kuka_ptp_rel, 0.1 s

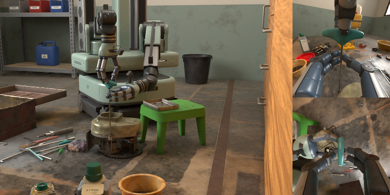R joints 18 96 198 0 -97 50, 634 -360 352, 0 0 -100, 38 -93 0, 26, tips 0 -22 145, 12 21 147, -12 21 147. L joints -31 69 201 106 -41 -26, 632 -353 277, 34 -93 -11, -94 -34 0, 1, tips 0 10 145, 12 -8 146, -12 -8 147. Torso joints 18. Camera 1989 -900 585, -87 45 -21, 46 89 0

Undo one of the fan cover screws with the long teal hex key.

R: PTP_REL {A1 0.00, A2 -0.12, A3 0.0, A4 0.00, A5 0.12, A6 0.00}
L: GRIP(0.0)
